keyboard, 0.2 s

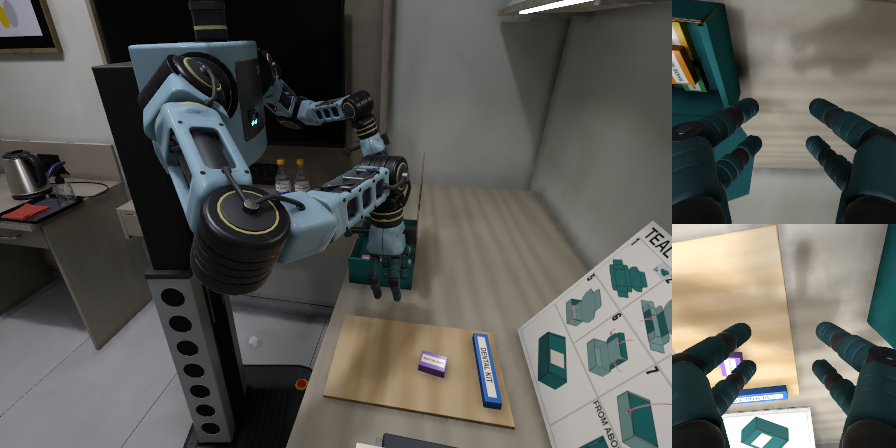R 97 430 575, 10 99 -3, 33 -1 94, 51, tips 18 -34 131, 19 33 131, -19 33 131, -19 -33 131. L 136 378 1018, 37 93 -6, 16 0 99, 40, tips 19 28 131, 19 -28 131, -19 -28 131, -19 28 131. Base. Camera 1389, -1 46 89, 100 2 0

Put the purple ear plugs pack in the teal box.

R> d21 f5 s39 e1 L> x1
